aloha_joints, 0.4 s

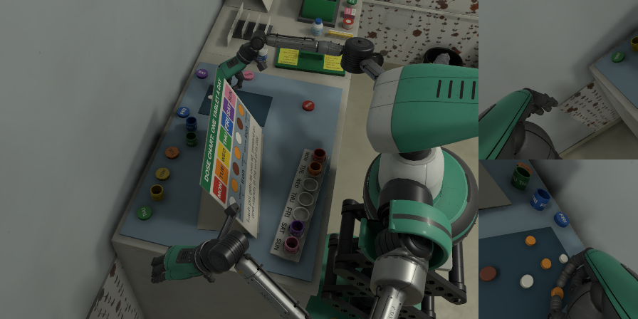R joints 81 62 -67 69 97 -57 -32, 640 -395 25, 0 -1 -100, 85 53 0, 5, tips 18 32 107, 18 60 109, 7 43 68, -10 40 60, -21 40 54. L joints 126 82 -93 107 83 -75 26, 532 380 212, 0 0 -100, -100 0 0, 96, tips 15 12 123, 21 -106 124, 4 -106 125, -13 -107 122, -28 -104 102. Torso joints 168. Base. Camera 335 755 1172, 13 -59 -79, -97 -25 2
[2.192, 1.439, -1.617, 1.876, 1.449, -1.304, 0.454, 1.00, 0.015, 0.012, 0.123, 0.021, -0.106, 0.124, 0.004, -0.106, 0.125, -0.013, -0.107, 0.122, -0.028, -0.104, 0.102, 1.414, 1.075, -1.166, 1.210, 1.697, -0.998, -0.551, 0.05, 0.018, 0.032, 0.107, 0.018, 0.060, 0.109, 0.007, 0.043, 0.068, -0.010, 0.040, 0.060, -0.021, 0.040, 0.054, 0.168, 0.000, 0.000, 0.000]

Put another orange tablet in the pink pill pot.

[2.192, 1.439, -1.617, 1.876, 1.449, -1.304, 0.455, 1.00, 0.015, 0.012, 0.123, 0.021, -0.106, 0.124, 0.004, -0.106, 0.125, -0.013, -0.107, 0.122, -0.028, -0.104, 0.102, 1.431, 1.203, -1.109, 1.454, 1.745, -1.108, -0.552, 0.00, 0.018, 0.041, 0.102, 0.020, 0.050, 0.103, 0.007, 0.043, 0.064, -0.010, 0.041, 0.058, -0.021, 0.041, 0.052, 0.168, 0.000, 0.000, 0.000]
